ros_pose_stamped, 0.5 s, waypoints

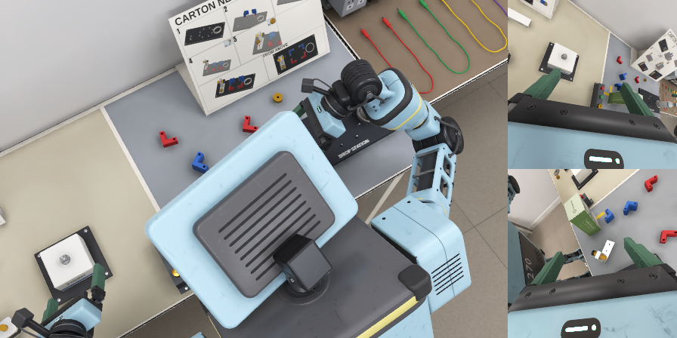R 417 -186 244, 3 75 -66, 91 -29 -28, 110. L 376 360 288, 73 -25 -64, -1 -93 36, 110. Base. Camera 41 163 1331, 32 -21 -93, -54 -84 0
right_pose: {position: {x: 0.4175, y: -0.1857, z: 0.2437}, orientation: {x: -0.769, y: -0.491, z: -0.236, w: 0.336}}
right_gripper: {position: 0.1100}
left_pose: {position: {x: 0.3764, y: 0.3603, z: 0.2880}, orientation: {x: 0.903, y: 0.068, z: 0.389, w: 0.168}}
left_gripper: {position: 0.1100}
base: {forward: 0.0000, left: 0.0000, turn_left: 0.000}

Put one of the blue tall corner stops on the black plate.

right_pose: {position: {x: 0.4176, y: -0.1857, z: 0.2436}, orientation: {x: -0.769, y: -0.491, z: -0.236, w: 0.336}}
left_pose: {position: {x: 0.3766, y: 0.3602, z: 0.2880}, orientation: {x: 0.903, y: 0.068, z: 0.389, w: 0.168}}
base: {forward: 0.0155, left: 0.0756, turn_left: -0.120}
